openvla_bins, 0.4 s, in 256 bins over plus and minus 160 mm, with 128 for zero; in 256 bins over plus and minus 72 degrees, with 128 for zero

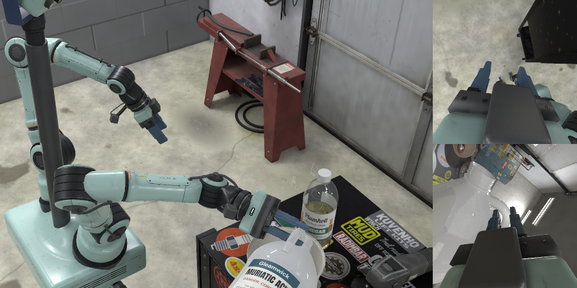R 175 189 1159, 83 37 -42, 41 -91 2, 24. L -171 -36 1721, 47 66 58, 11 61 -78, 59. Camera 2138, 0 -79 -62

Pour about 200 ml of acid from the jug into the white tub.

127 128 124 131 129 126 1 128 128 128 128 128 128 159
